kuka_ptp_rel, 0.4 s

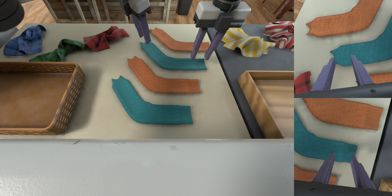R joints 110 38 -106 88 -74 88 -132, 507 -207 834, 0 0 -100, -1 -100 0, 43. L joints 102 6 -102 48 110 -75 -17, 630 10 832, 14 -23 -96, -84 -54 0, 44. Torso joints 193. Base. Head 0 60. Camera 137 0 1145, 50 0 -87, 0 -100 0

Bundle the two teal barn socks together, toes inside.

R: PTP_REL {A1 -0.72, A2 0.25, A3 -2.42, A4 -1.87, A5 -0.22, A6 -2.22, A7 -2.72}
R: GRIP(43.5)
L: PTP_REL {A1 -2.53, A2 -5.94, A3 0.02, A4 -9.95, A5 -0.11, A6 -1.33, A7 -3.43}
L: GRIP(43.9)
